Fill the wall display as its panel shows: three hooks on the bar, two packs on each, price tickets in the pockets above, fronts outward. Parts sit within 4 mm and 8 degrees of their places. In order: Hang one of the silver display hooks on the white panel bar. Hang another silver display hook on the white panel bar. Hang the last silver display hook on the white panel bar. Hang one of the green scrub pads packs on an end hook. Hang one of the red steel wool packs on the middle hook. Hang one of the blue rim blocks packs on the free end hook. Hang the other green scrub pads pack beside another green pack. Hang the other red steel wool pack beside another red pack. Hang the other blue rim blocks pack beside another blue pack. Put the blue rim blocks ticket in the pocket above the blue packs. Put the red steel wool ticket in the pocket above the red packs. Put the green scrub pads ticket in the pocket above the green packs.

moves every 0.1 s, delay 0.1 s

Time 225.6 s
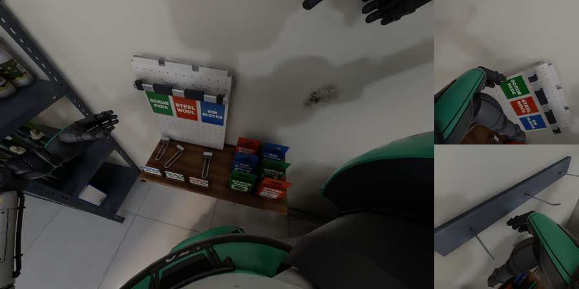C554 R546510328476572566594500534096t515488623i521606624m504606625r487607622l472604602e611491259 L424579324592491537534475409096t515512623i521394624m504394625r487393622l472396602e418598207 E479549

hold
B499502497
B495506491
B491512482
B486518473
B482524465
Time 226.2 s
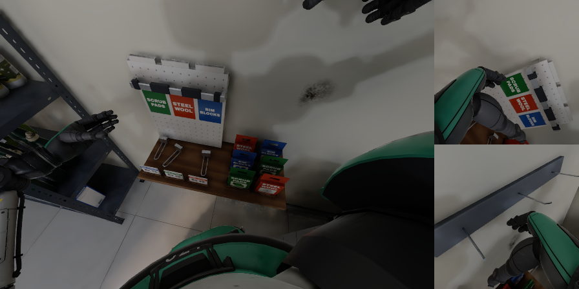C554 R546510328476572565594501534096t515488623i521606624m504606625r487607622l472604602e611490261 L424579324592492537534475409096t515512623i521394624m504394625r487393622l472396602e418598206 E479549

B479529457
B476533451
B474537446
B472540442
B471541439
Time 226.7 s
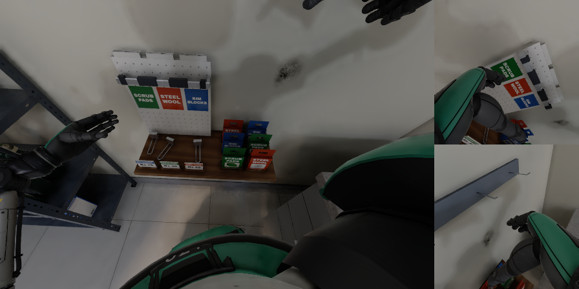C554 R546510328476572566594501534096t515488623i521606624m504606625r487607622l472604602e611491264 L424579324592492537534475409096t515512623i521394624m504394625r487393622l472396602e419598207 E479549

B471542439
B471542440
B472540441
B474537445
B476534450
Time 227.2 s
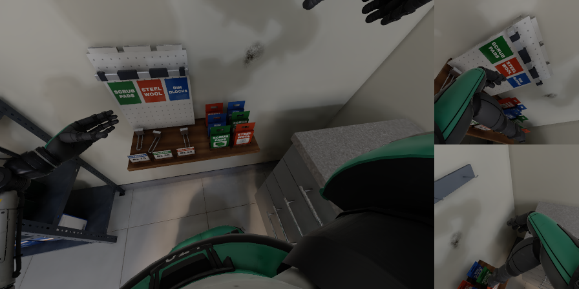C554 R546510328476571566594500534096t515488623i521606624m504606625r487607622l472604602e612491264 L424579324592491537534475409096t515512623i521394624m504394625r487393622l472396602e420598208 E479549

B478529456
B482524464
B486519472
B490513481
B495507490
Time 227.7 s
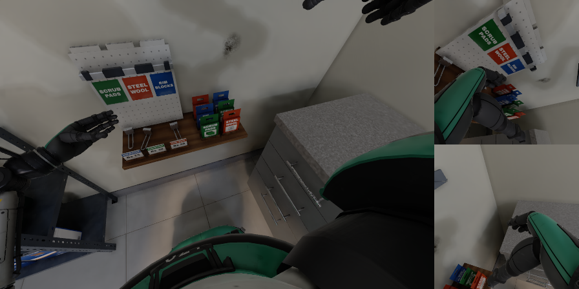C554 R546510328476571566594500534096t515488623i521606624m504606625r487607622l472604602e612491261 L425579324592491537534475409096t515512623i521394624m504394625r487393622l472396602e419598208 E479549

hold
hold
hold
hold
hold
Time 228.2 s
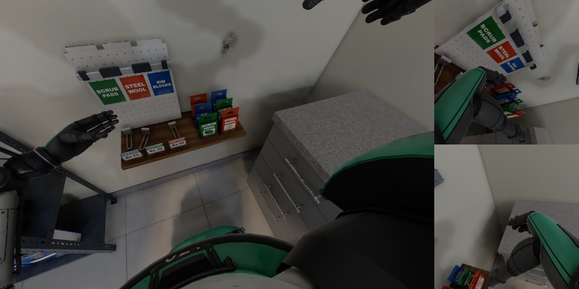C554 R546510328476572566594501534096t515488623i521606624m504606625r487607622l472604602e611490259 L424579324592492537534475409096t515512623i521394624m504394625r487393622l472396602e418598207 E479549

hold
hold
hold
R500503501 L500503500e495500498
R499510501e499508499 L500511500e487504494
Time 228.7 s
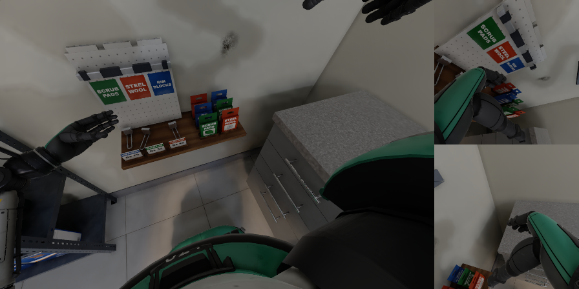C554 R546510328476572566594500534096t515488623i521606624m504606625r487607622l472604602e611490259 L424579324592491537534475409096t515512623i521394624m504394625r487393622l472396602e418598207 E479549

R499519501e498517499 L500520500e483510492
R499525501499500500500e499524500 L499526501499500500500e485515493
R500526502e500526502 L499527501e488516495
R501522501e500525503 L500522500e490516496
R501519499e500525503 L501518499e491516496
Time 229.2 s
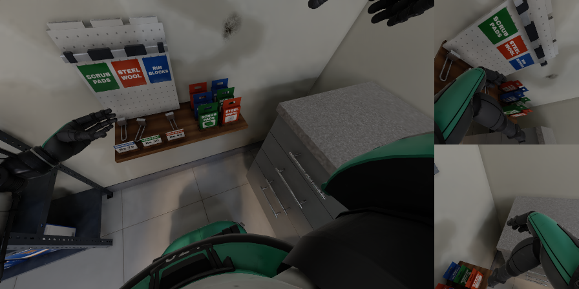C556 R548511325476572565594501534096t515488623i521606624m504606625r487607622l472604602e612489255 L426581320593492537534474410096t515512623i521394624m504394625r487393622l472396602e413593200 E479549

R500517498e500525502 L501516499e491516497
R500512498e499525501 L500512500e489516497
R501504498501500500500e499517499 L500503500501500500500e490509498
Le495502499
hold
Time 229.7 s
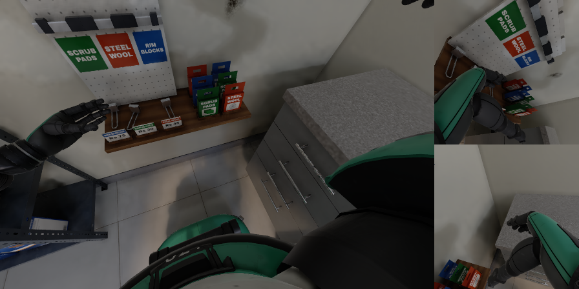C559 R550506320476571566594501534096t515488623i521606624m504606625r487607622l472604602e614491251 L428575316593492537534475409096t515512623i521394624m504394625r487393622l472396602e409589194 E479549

hold
hold
E502498
E515481
E537453
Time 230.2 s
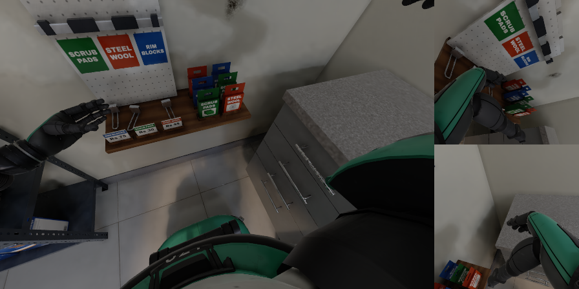C558 R550507320476571566594501533096t515488623i521606624m504606625r487607622l472604602e614491251 L428576316593492536533475409096t515512623i521394624m504394625r487393622l472396602e408590195 E479548

E560424
E572409
E567416
E546442
hold
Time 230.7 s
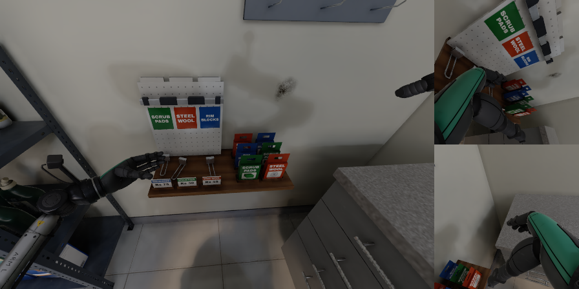C537 R574514296497571570600501504096t515488623i521606624m504606625r487607622l472604602e615498211 L457582329599492507505475403096t515512623i521394624m504394625r487393622l472396602e402596218 E497526

hold
hold
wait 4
R499501500500500501500
R496504502500499504500
R491508505499497509500e503502503
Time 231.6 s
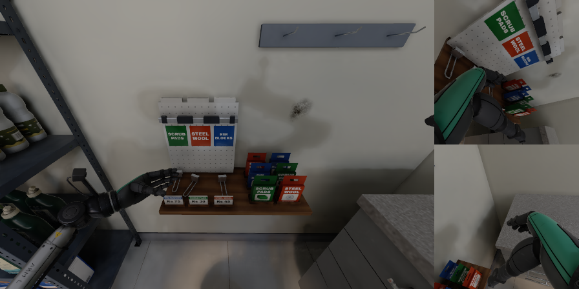C533 R578515291500571570600501499096t515488623i521606624m504606625r487607622l472604602e614500204 L462584330600492502500475403096t515512623i521394624m504394625r487393622l472396602e402598223 E500522

R486511508498495514500e504504504
R480514510498494519500e505506505
R474516511498494525500e507510507
R468515511498494531500e509512509
R461512510497494537500e511515510
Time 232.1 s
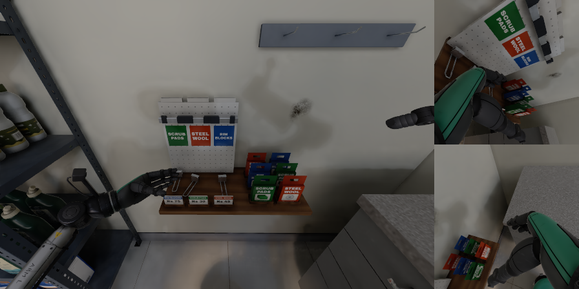C533 R568521295473569567595530507096t515488623i521606624m504606625r487607622l472604602e616502207 L462584330600492502500475403096t515512623i521394624m504394625r487393622l472396602e401598223 E500522

R456507509496495542500e511516512
R453500509494496547500e511519514
R452489509492499552500e512521515
R455478510489501556500e511522516
R462466512486504560500e511525517
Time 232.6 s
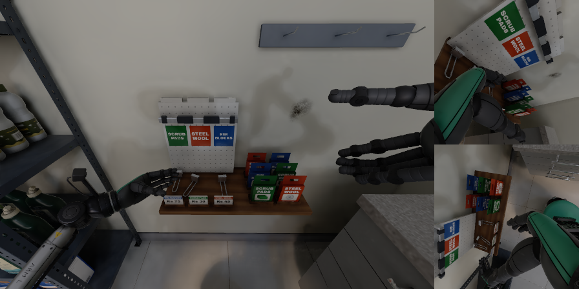C533 R542522300425532559543590506096t515488623i521606624m504606625r487607622l472604602e621510213 L462584330600492502500475403096t515512623i521394624m504394625r487393622l472396602e402598223 E500522

R473458517482507563500e511529519
R487452524478509564500e509529521
R503453533474511565500e507529520
R519458542469512566500e506529519
R532468548464512567500e504530520
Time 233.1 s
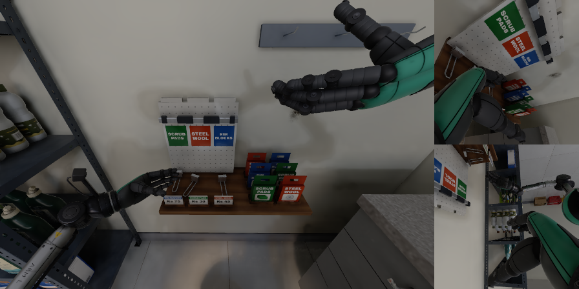C533 R533495314443465575426561473096t515488623i521606624m504606625r487607622l472604602e626525224 L462584330600492502500475403096t515512623i521394624m504394625r487393622l472396602e401598223 E500522

R539481549460511565500
R540497547457508561500
R538511545457506557500
R533526543456505554500
R527539540455505551500
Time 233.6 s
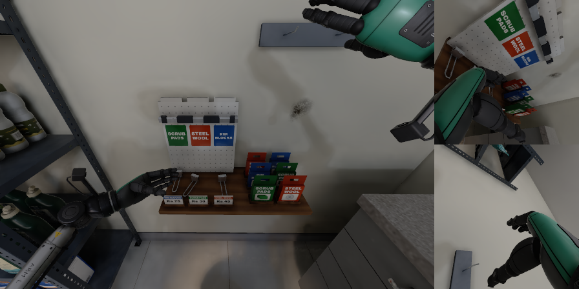C533 R552492338484493598415450483096t515488623i521606624m504606625r487607622l472604602e627536231 L462584330600492502500475403096t515512623i521394624m504394625r487393622l472396602e401598223 E500522

R519549534455504548500e496522517
R510556527456504544500e495523517
R502559519457503539500
R494557510459502534500
R488555503461501530500
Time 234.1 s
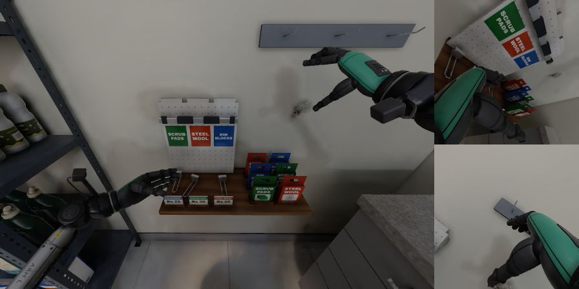C533 R560521354469554578482416551096t515488623i521606624m504606625r487607622l472604602e625547239 L462584330600492502500475403096t515512623i521394624m504394625r487393622l472396602e401598223 E500522

R485549498465501525500
R483542493468500521500
R484536491472500517500
R485528490477500513500
R487521490482499510500e498503505
